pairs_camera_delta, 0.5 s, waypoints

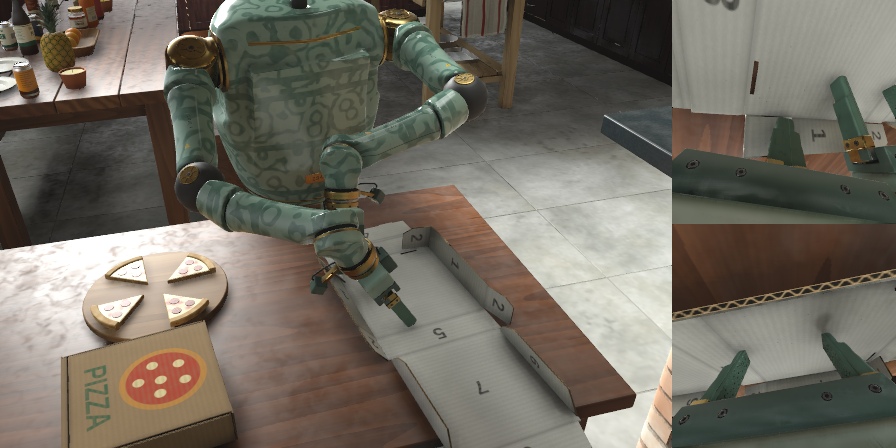R 106 141 1097, 51 60 61, -39 -47 79, 94. L 11 84 1166, 0 98 20, 35 19 -92, 0. Base. Camera 718, -3 -85 -53

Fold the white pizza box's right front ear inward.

R: position x=-2 y=+8 z=+5 rotation rx=-0.2 ry=-0.6 rz=+0.7 grip=+1 | L: position x=-11 y=-44 z=-27 rotation rx=-0.2 ry=-0.1 rz=+0.1 | base forward=+0 left=+0 turn_left=+0.0
